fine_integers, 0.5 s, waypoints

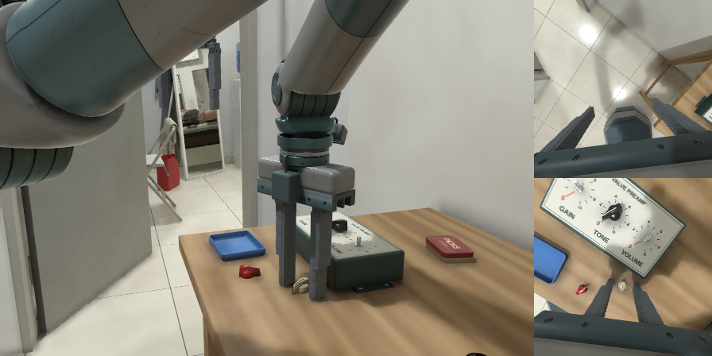R 339 -443 794, 0 0 -100, -32 -95 0, 44. L 651 -33 1003, 0 0 -100, 0 -100 0, 128. Camera -189 -660 1074, 87 44 -23, 45 -89 0
33926,-44330,79391,-30990,5062,81,4376,65093,-3318,100310,-31399,-17,36,12800

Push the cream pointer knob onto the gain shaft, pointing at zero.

33973,-44312,79904,-30985,5061,66,0,65104,-3301,100303,-31409,-17,23,12800
